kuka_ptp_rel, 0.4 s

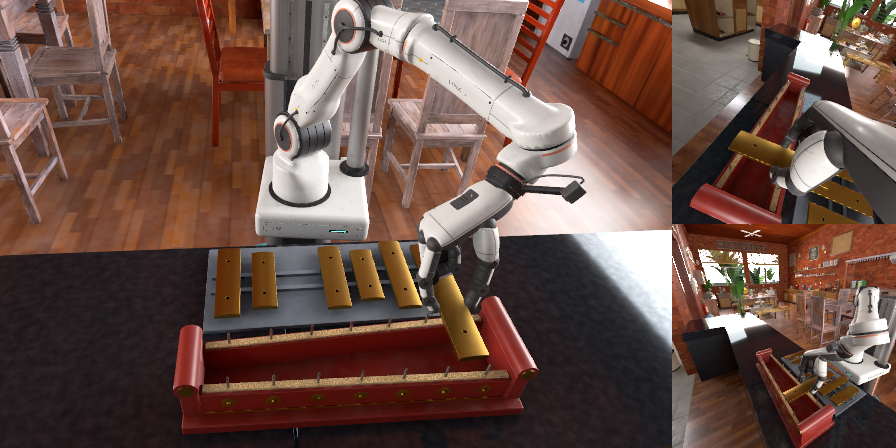R joints -39 23 79 -69 102 103, 630 262 146, 31 9 -95, 12 -99 -6, 23, tips 21 37 176, 22 97 178, 9 64 89, -15 61 79, -31 60 72. Torso joints 346. Base. Camera 1158 18 711, -78 7 -62, 2 100 8

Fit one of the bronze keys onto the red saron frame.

PTP_REL {A1 -1.22, A2 7.79, A3 -10.10, A4 -1.15, A5 3.31, A6 -1.94}
GRIP(7.5)
